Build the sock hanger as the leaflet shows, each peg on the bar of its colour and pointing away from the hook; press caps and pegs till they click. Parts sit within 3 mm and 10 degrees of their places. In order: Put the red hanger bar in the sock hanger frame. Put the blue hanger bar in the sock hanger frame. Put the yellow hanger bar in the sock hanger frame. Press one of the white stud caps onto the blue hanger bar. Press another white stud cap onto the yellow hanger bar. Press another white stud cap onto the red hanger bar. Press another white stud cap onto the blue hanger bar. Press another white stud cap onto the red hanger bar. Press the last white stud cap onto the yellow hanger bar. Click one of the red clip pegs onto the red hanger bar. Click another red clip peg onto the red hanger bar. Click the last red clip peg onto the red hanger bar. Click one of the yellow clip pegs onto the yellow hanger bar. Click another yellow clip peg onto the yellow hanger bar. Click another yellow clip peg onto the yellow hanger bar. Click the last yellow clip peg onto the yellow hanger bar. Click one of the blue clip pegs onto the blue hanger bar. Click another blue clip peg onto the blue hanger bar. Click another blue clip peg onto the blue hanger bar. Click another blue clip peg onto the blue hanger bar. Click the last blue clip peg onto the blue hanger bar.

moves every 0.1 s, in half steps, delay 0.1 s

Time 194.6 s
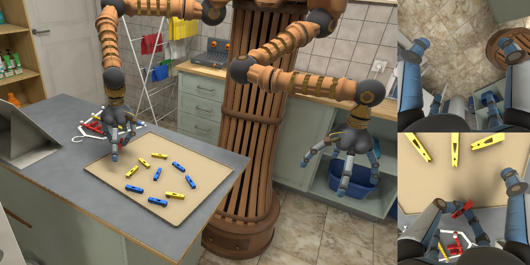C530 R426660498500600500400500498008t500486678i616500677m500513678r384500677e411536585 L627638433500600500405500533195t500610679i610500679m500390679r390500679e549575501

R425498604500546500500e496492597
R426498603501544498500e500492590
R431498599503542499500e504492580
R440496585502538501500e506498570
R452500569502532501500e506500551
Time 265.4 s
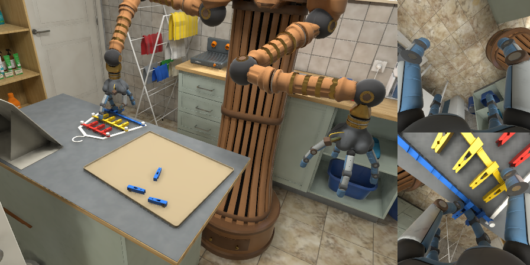C530 R402668588500600500416500555008t500487678i616500677m500515678r385500677e427524660 L627638433500600500405500533195t500610679i610500679m500390679r390500679e549576500

R502510501e491508485
R503510502e491508485
R503508502e494512491
R503506502
R503506502
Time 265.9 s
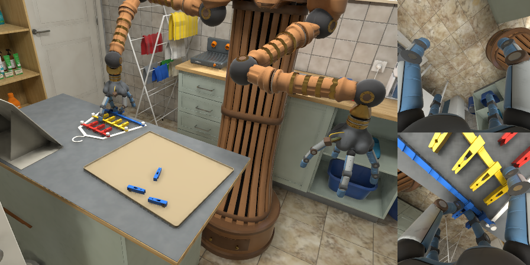C530 R402670588500600499416500555008t500487678i619500675m500515678r385500677e426526659 L627638433500600500405500533195t500610679i610500679m500390679r390500679e549576500

hold
hold
R502502501t500511494i497500502m500484491
R502500501t500504498i499500501m500494497
R502498501t500499500i499500500m500501500
Rt500499500i499500500m500501500
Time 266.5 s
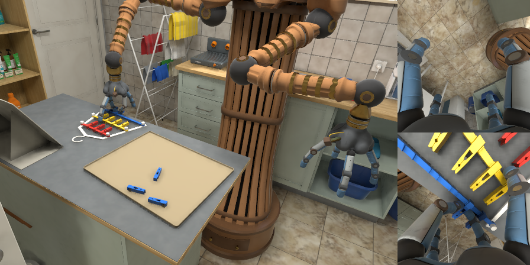C530 R402670588500600499416500555009t500487678i620500675m500516678r385500677e427526659 L627638433500600500405500533195t500610679i610500679m500390679r390500679e549576500

R503496502t500498500m500502500
R503490502t500498500m500502500
R503474499t500498499m500502499
R505460496
R512454484501494498500t500497500i511500494m500501500r486500493
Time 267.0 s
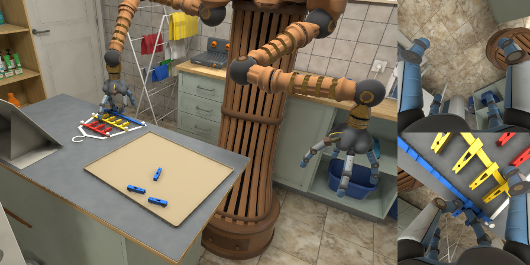C530 R402666588500600499416500555015t500484678i620500675m500518677r385500677e427524659 L627638433500600500405500533195t500610679i610500679m500390679r390500679e549576500

R517456468500488500500t500497501i519500489m500501501r480500489
R528474444500482500500t500497501i519500488r477500485e478486456
R537490426500476500500i515500489r485500489
R548498405500470500500i509500493m500500501r489500491
R554500390500464500500i506500495r493500495e457518407
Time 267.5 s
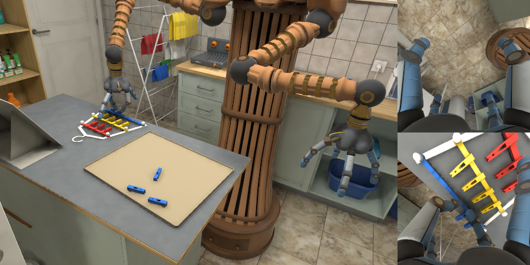C530 R409659573500600500408500540020t500480679i641500661m500520678r360500662e424519652 L627638433500600500405500533195t500610679i610500679m500390679r390500679e549576500

R558498381500460500500r495500496
R561496376500460500500
R562496374500460500500i501500499e465524382
R561498376500458500500e472522374
R561498376500460500500e480522374
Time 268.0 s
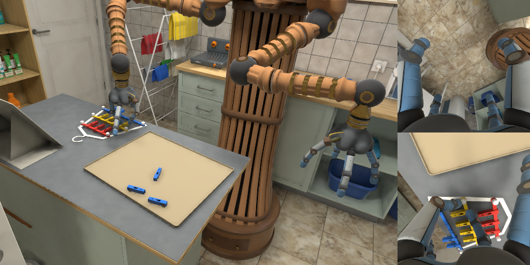C530 R424659539500600501400500503020t500480679i645500658m500520679r354500658e413524624 L627638433500600500405500533195t500610679i610500679m500390679r390500679e549576500

R563498377498460499500e489524375
R561498376498460499500e498524371
R561498376499460502500e506528369
R561496376499458502500e514528372
R561496376498458499500e522528374
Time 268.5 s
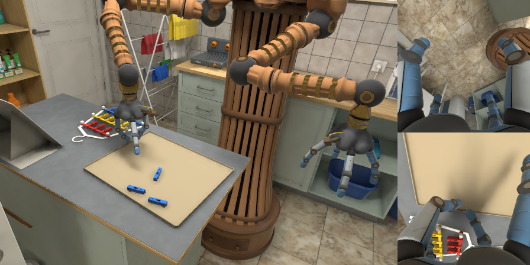C530 R440660504500600501407500464020t500480679i646500657m500520679r354500657e411529589 L627637433500600500405500533195t500610679i610500679m500390679r390500679e549576501

R561498376498460499500e530526377
R563498377497460501500
R563498377497460501500
R560496377497460501500e551530388
R560496377497460501500e559528386
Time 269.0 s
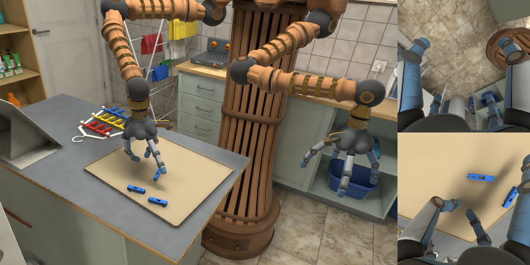C530 R456660469501600501428501431020t500480679i646500657m500520679r354500657e419537556 L627638433500600500405500533195t500610679i610500679m500390679r390500679e549576501

R560498377499460502500e568536391
R559498379497460501500e571536401
R558496385497462501500
R550498401497468501500
R541498419497474501500
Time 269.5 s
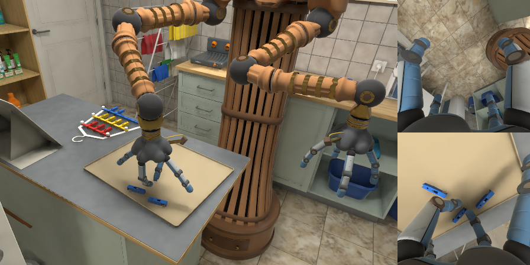C530 R472659436501600501458502409020t500480679i646500657m500520679r354500657e437544528 L627638433500600500405500533195t500610679i610500679m500390679r390500679e549575501

R528498440496480502500
R520498461496488502500
R510500480497494501500
R504506493e517510485
R500508500
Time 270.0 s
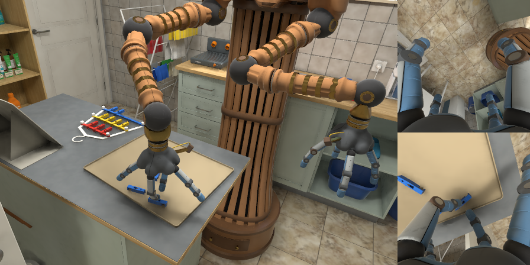C530 R478660423501600501471501404020t500480679i646500657m500520679r354500657e449550517 L627638433500600500405500533195t500610679i610500679m500390679r390500679e549575501

R502504501
hold
R502500504
hold
hold
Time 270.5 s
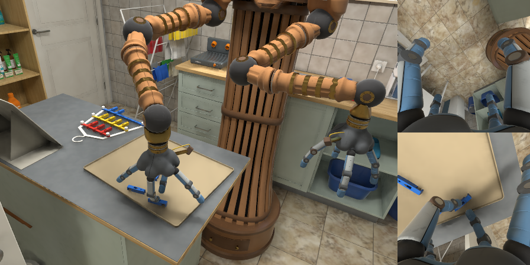C530 R477661423500600500471500404020t500480679i646500657m500520679r354500657e449550516 L627638433500600500405500533195t500610679i610500679m500390679r390500679e549576501

hold
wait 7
R502512504
R502528504
R502532504
R501524503
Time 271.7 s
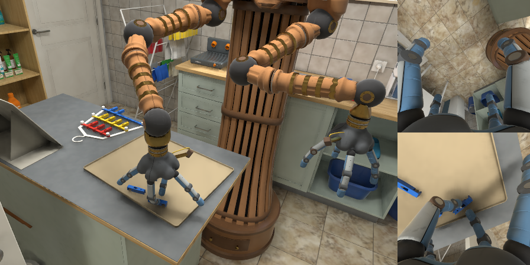C530 R478666424501600500471500404020t500480679i646500657m500520679r354500657e450552516 L627638433500600500405500533195t500610679i610500679m500390679r390500679e549576501

R502516501
R503510502
hold
hold
hold
Rt500505500m500494500
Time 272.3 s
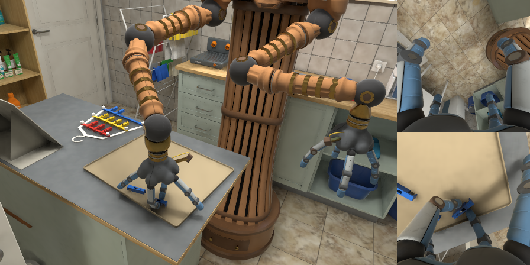C530 R477669424500600500471500404020t500480679i646500657m500520679r354500657e451556516 L627638433500600500405500533195t500610679i610500679m500390679r390500679e549576501

hold
Rt500505500m500494499
Rt500505500m500494499
Rt500503498i499500501m500493497r501500501
Rt500509494i495500505m500485491r506500505
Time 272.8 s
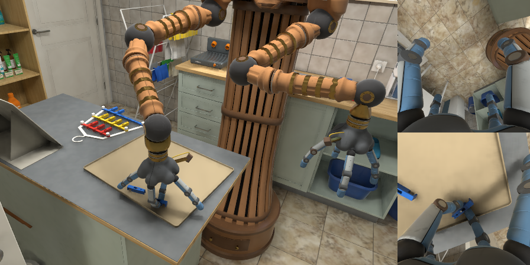C530 R477669424500600500471500404010t500485680i646500657m500515680r354500657e451556516 L627638433500600500405500533195t500610679i610500679m500390679r390500679e549576501

Rt500514490i492500506m500477485r508500506
Rt500516490i492500506m500477484r508500506
Ri492500506m500477486r508500506
Ri492500506m500478486r508500506
Ri492500505r508500505
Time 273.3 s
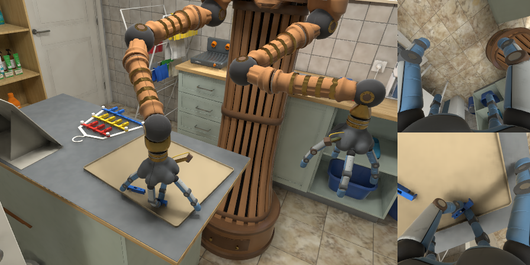C530 R477669424500600500471500404008t500486678i636500665m500513679r364500666e451556516 L627638433500600500405500533195t500610679i610500679m500390679r390500679e549576501

Ri492500505r508500505
Ri492500505r508500505
R501488503i492500505r508500505
R500470504i491500505r509500505e501482494
R497456512500504500500r508500504
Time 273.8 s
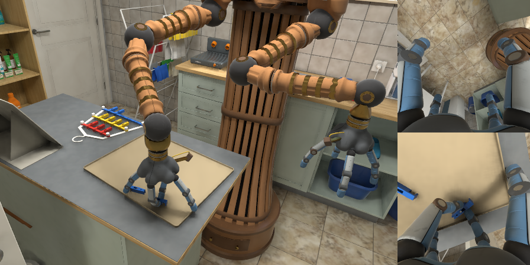C530 R477668424500600500471500404008t500486678i623500674m500513679r377500673e450555516 L627638433500600500405500533195t500610679i610500679m500390679r390500679e549576501

R493452526500508500500i495500502r506500503
R484462544500514500500i496500502
R474480564500520500500
R466496585502528501500e448484553
R460500602503534499500e441476567
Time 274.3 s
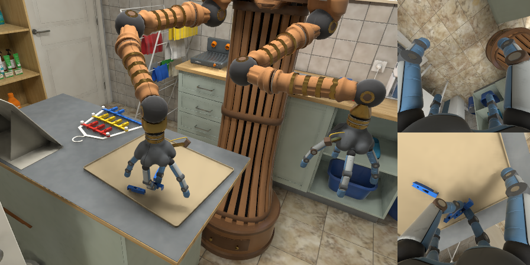C530 R473659435500600499459499409008t500486678i616500677m500513679r384500677e441546524 L627638433500600500405500533195t500610679i610500679m500390679r390500679e549576501

R453498612501538498500e437474578
R452498619501540498500e437478586
R451498623503540499500e443482592
R451496623503540499500e449482593
R451498623501540498500e455482595
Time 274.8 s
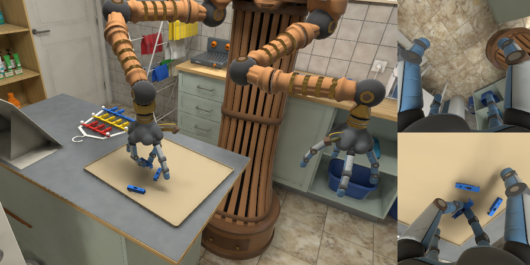C530 R459659467500600499428499430008t500486678i616500677m500513679r384500677e423538547 L627637433500600500405500533195t500610679i610500679m500390679r390500679e549576501

R451500623500542500500e460482602
R450498622502542501500e466482604
R451500623503540499500e471486607
R451496620503540499500e477484608
R451500623503540499500e484486608
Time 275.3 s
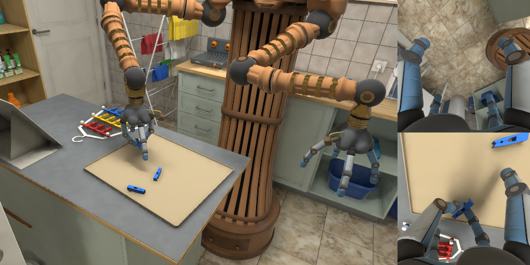C530 R445659501500600499407500463008t500486678i616500677m500513679r384500677e412531578 L627637433500600500405500533195t500610679i610500679m500390679r390500679e549576500

R450498622500540500500e492484611
R451496620500540500500e498482617
R453500624503540499500e504484614
R453498621503540499500e512484613
R450498622502540501500e519482613
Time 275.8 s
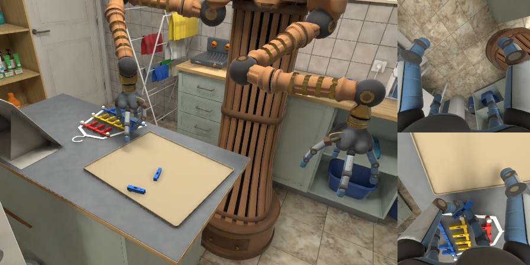C530 R431659534500600500400500502008t500486678i616500677m500513679r384500677e411526612 L627637433500600500405500533195t500610679i610500679m500390679r390500679e549576500

R453498621500540500500e526482609
R454498620500540500500e532484603
R455498618502540501500e536484598
R458498606502536501500e535486583
R464498591502530501500e531488567
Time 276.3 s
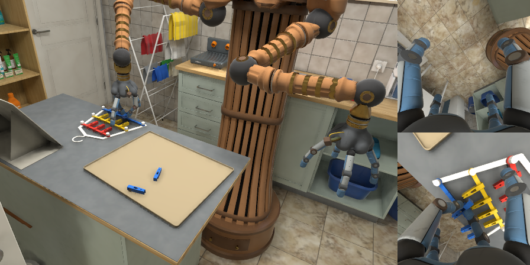C530 R418659567500600500408500539008t500486678i616500677m500513679r384500677e419520643 L627637433500600500405500533195t500610679i610500679m500390679r390500679e549576500

R473504570500522500500e524496548
R481510549500516500500
R490516531502510501500
R498520515502504501500
R500518504
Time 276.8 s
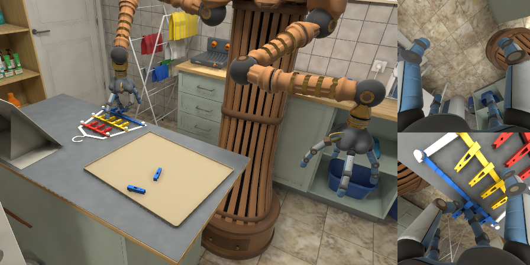C530 R412662582500600500416500554008t500486678i616500677m500513679r384500677e426520656 L627638433500600500405500533195t500610679i610500679m500390679r390500679e549576500

R502512501
R502506501
R503502502
hold
hold
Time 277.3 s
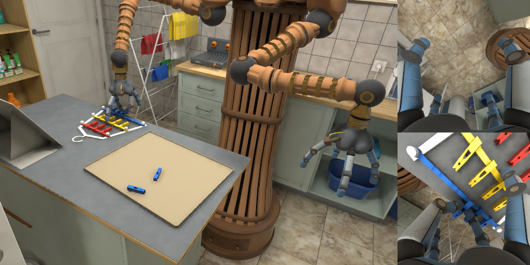C530 R412665582500600500416500554008t500486678i616500677m500513679r384500677e425523656 L627638433500600500405500533195t500610679i610500679m500390679r390500679e549576500

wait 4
R503502499500502500500
R504508498500504500500
R506510499
R504510500
R503510502
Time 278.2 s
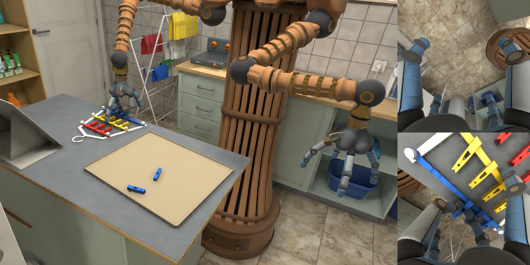C530 R412667582500600500417500555008t500486678i616500677m500513679r384500677e425524656 L627638433500600500405500533195t500610679i610500679m500390679r390500679e549576500

R503510502
R503510502
R502510501
R502506501
R502506501
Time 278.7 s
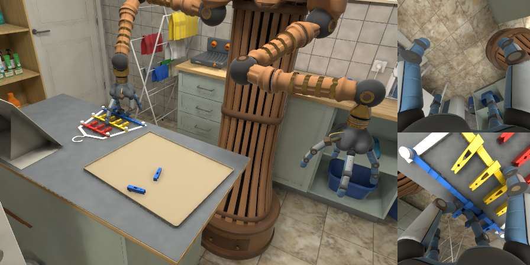C530 R412670581500600500417500555008t500486678i620500675m500513679r384500677e425527656 L627638433500600500405500533195t500610679i610500679m500390679r390500679e549576500

hold
hold
R502502501t500511494i497500501m500483490e495498492
R502500501t500504498i499500500m500494497e495496492
R502498501t500499500i500500501m500501500e495498492
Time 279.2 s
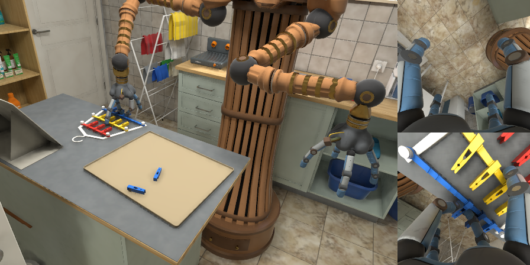C530 R412670582500600500417500555008t500486678i620500675m500513679r384500677e424527656 L627638433500600500405500533195t500610679i610500679m500390679r390500679e549576500

R502498501t500499500i500500501m500501500
R502496501t500498500m500502500
R502490501t500498499i499500500
R503474499t500497499i499500500m500503499
R507460497
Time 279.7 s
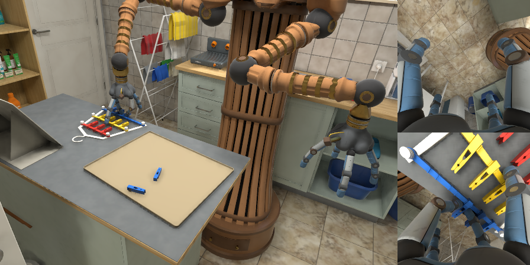C530 R412669581500600500417500555014t500483678i620500676m500516679r384500677e424526656 L627638433500600500405500533195t500610679i610500679m500390679r390500679e549576500

R512454484500498500500t500499501i510500494m500504500r489500494
R518456467500496500500t500499501i516500490r483500491e492472476
R529474445500494500500i516500490r483500490e480490457
R538492425500494500500i515500489r484500489e469512440
R550500404500490500500i511500491r487500490e460526421
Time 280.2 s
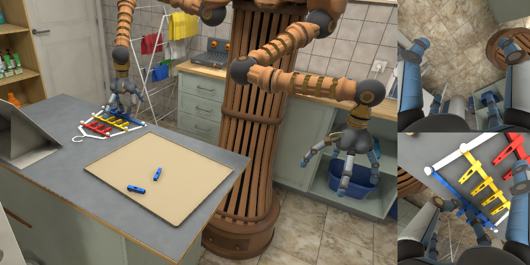C530 R417659572500600500415500553020t500480678i636500666m500520679r368500668e423519652 L627638433500600500405500533195t500610679i610500679m500390679r390500679e549576500

R556498391500488500500i508500493r489500491e458528405
R561498380500488500500e458534389
R565498378500488500500e463534385
R566498376498488499500i501500499e471532380
R563498377498488499500e480534374
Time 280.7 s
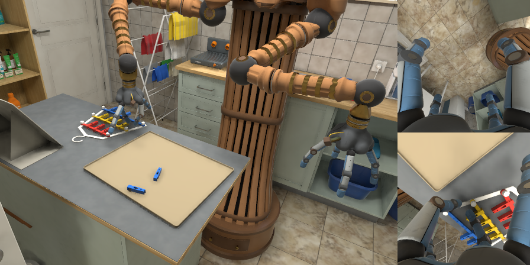C530 R432660540500600500410500543020t500480679i645500658m500520679r355500658e413527625 L627638433500600500405500533195t500610679i610500679m500390679r390500679e549576500

R565496378500488500500e487534374
R563496377499488502500r499500500e496534370
R566498376497488501500e505532371
R566498376497488501500e515528366
R566498376498488499500e521532372
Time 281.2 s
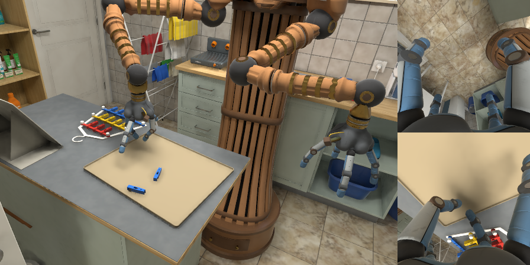C530 R449660505500600500405500533020t500480679i646500657m500520679r354500657e410535590 L627638433500600500405500533195t500610679i610500679m500390679r390500679e549576500

R563496377500488500500e530530377
R561498380499488502500e539526378
R559498386497488501500e543524390
R553496401497490501500e542520406
R543498421497492501500 Le501498498
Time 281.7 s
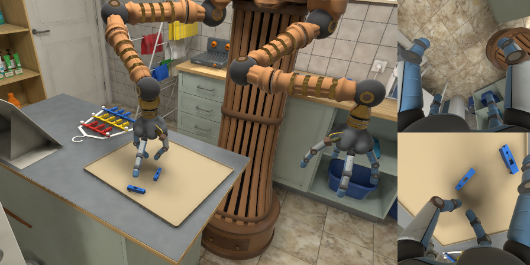C530 R465659472501600501402500522020t500480679i646500657m500520679r354500657e419542556 L627637433500600500405500533195t500610679i610500679m500390679r390500679e549576501

R532498442497494501500
R520494461497496501500
R513504482
R507506493497498501500
R503508499
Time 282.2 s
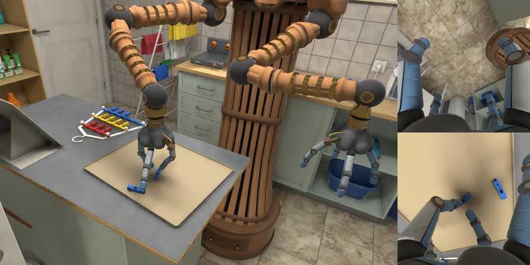C530 R471660459500600501402500518020t500480679i646500657m500520679r354500657e426544543 L627638433500600500405500533195t500610679i610500679m500390679r390500679e549576501

R502506501
R502502501500500500500
hold
hold
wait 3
R502514504
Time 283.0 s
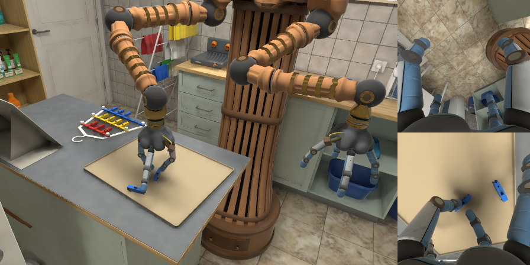C530 R471661459500600500402500517020t500480679i646500657m500520679r354500657e426545542 L627638433500600500405500533195t500610679i610500679m500390679r390500679e549576501

R502528504
R502532504
R503526502
R503516502
R503508502
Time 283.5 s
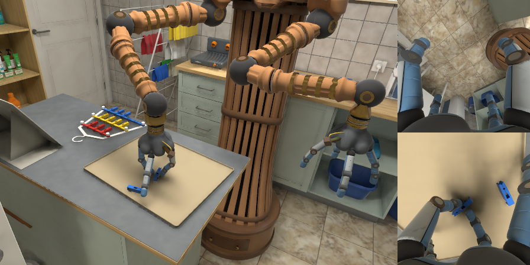C530 R471668460500600500402500517020t500480679i646500657m500520679r354500657e427550542 L627638433500600500405500533195t500610679i610500679m500390679r390500679e549576501

hold
hold
R502498501t500502500m500498500
Rt500504500m500495500
Rt500504500
Rt500504500m500495500
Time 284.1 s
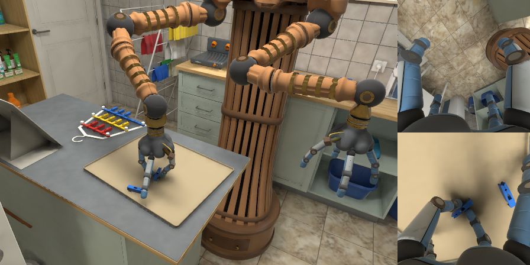C530 R471669460500600500402500517017t500482679i646500657m500519679r354500657e427551542 L627638433500600500405500533195t500610679i610500679m500390679r390500679e549576501

Rt500504500m500495500
Rt500501500m500498499
Rt500506496i497500503m500490494r503500503
Rt500512492i494500505m500482488r507500506
Rt500515490i492500506m500477485r507500506
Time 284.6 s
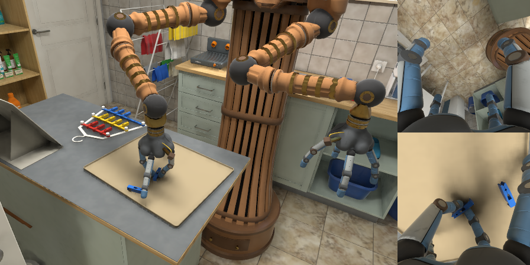C530 R471669460500600500402500517010t500485679i645500658m500515679r354500658e427551542 L627638433500600500405500533195t500610679i610500679m500390679r390500679e549576501

Ri492500506m500478486r508500506
Ri492500506r508500506
Ri492500505r508500506
Ri492500505r508500505
R503494502i492500505r508500505
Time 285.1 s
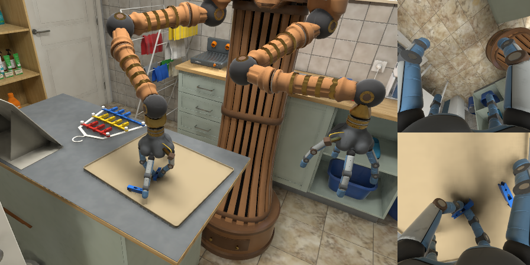C530 R471669460500600500402500517008t500486678i633500667m500514678r366500667e427551542 L627638433500600500405500533195t500610679i610500679m500390679r390500679e549576501

R503478502i493500504r508500505
R501462506i493500504r508500505e496476502
R494454517500502500500i493500504e489470514
R487456532500504500500e481472526
R480472554500506500500i494500503e475480541 Le501502498
